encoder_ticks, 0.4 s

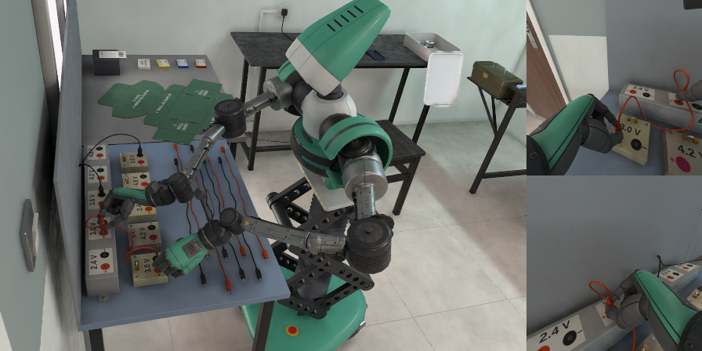R joints 88 -17 -90 42 14 -73 134, 710 145 94, 62 28 -73, 62 -75 24, 2, tips 16 34 124, 16 58 125, 7 44 66, -10 42 59, -22 40 54. L joints 78 76 -84 118 23 -49 122, 584 274 59, 46 -41 -79, -76 -65 -10, 2, tips 16 -34 124, 16 -57 125, 7 -44 67, -9 -41 60, -21 -40 54. Torso joints 191. Base. Camera 677 1140 972, -29 -76 -58, -95 28 12
3051,1856,1025,2531,2208,1215,3577,2,16,34,124,16,58,125,7,44,66,-10,42,59,-22,40,54,2931,2908,1093,3395,2308,1488,3433,2,16,-34,124,16,-57,125,7,-44,67,-9,-41,60,-21,-40,54,191,0,0,2048

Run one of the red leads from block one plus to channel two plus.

3049,1855,1024,2527,2207,1217,3577,0,15,41,122,17,51,123,7,44,65,-10,42,58,-21,41,53,2928,2907,1092,3393,2305,1489,3435,0,16,-40,122,17,-53,124,7,-44,66,-10,-42,59,-21,-41,53,191,0,0,2048
